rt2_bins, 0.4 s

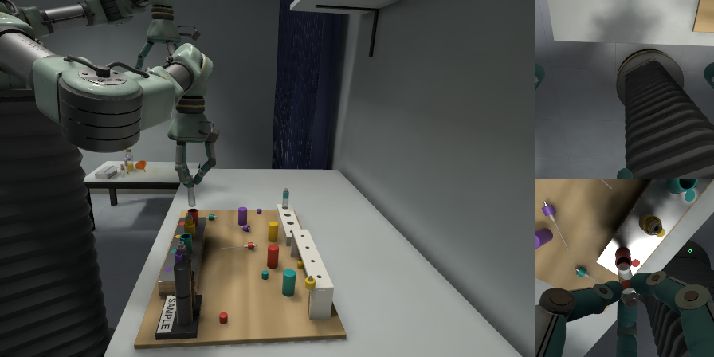R 365 -366 152, -3 -2 -100, -90 44 2, 9, tips 0 -10 145, 16 5 147, -8 7 145. L 452 -25 361, 0 0 -100, 0 -100 0, 142, tips 0 82 147, 71 -41 147, -71 -41 147. Base. Camera 76 -1011 400, 58 74 -33, 79 -61 4

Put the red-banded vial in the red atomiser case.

0 129 129 120 125 130 128 255 128 128 128 127 129 127 128 128 128 128 128 128 128 128 128 0 128 128 128 128 128 128 128 128 128 128 128 128
